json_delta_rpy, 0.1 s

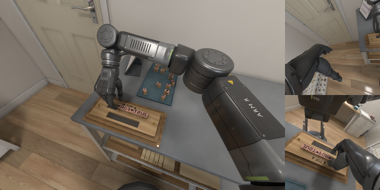R 470 8 60, -11 -18 -98, -85 53 0, 14, tips 15 26 124, 15 67 125, 6 44 65, -10 42 58, -22 41 52. L 385 334 276, 0 0 -100, -100 0 0, 96, tips 15 12 123, 21 -106 124, 4 -106 125, -13 -107 122, -28 -104 102. Base. Head -12 35. Camera 198 -15 406, 64 -17 -75, -20 -98 5

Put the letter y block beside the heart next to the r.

{"right": {"position": {"x": 8.5, "y": -11.0, "z": 4.7}, "rotation": {"roll": 0.3, "pitch": -0.3, "yaw": -3.5}, "grip": 0.16, "middle": {"middle_x": 0.0, "middle_y": -1.1, "middle_z": 1.0}, "ring": {"ring_x": 0.1, "ring_y": 0.1, "ring_z": 1.7}, "little": {"little_x": 0.6, "little_y": -0.8, "little_z": 1.7}}}
